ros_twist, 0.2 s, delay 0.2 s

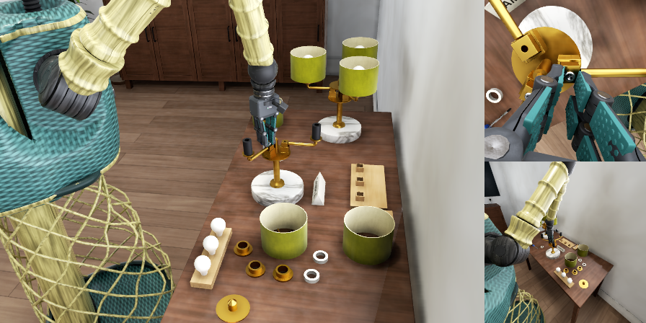R 598 -258 222, -1 -1 -100, -100 -7 1, 15. Base. Camera 0 -1370 937, 35 77 -53, 89 -46 -7

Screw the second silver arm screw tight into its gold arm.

twist: {linear: {x: -0.028, y: -0.014, z: 0.000}, angular: {x: 0.03, y: 0.02, z: 1.74}}
gripper: {position: 0.015}
cmd_vel: {linear: {x: 0.000, y: 0.000}, angular: {z: 0.00}}
